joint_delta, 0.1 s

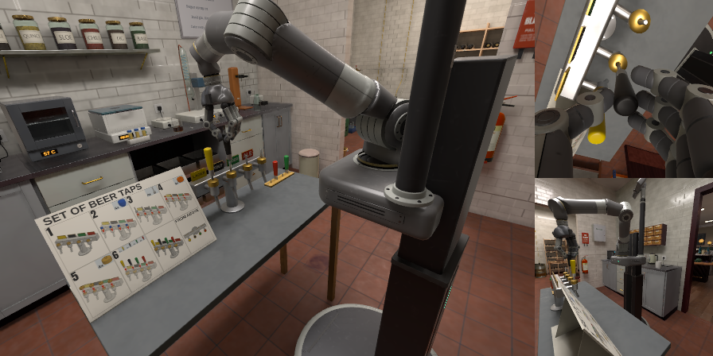R joints -66 56 -85 92 17 108 93, 578 142 1158, -10 -5 -99, -86 -50 11, 23, tips 0 -23 176, 30 16 177, 0 23 179, -30 17 177. Torso joints 847. Base. Camera -190 668 1392, 66 -62 -42, -70 -71 -6

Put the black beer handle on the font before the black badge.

R491498492515514486499485t500506498i500500500m500489497r500501500 B500500500
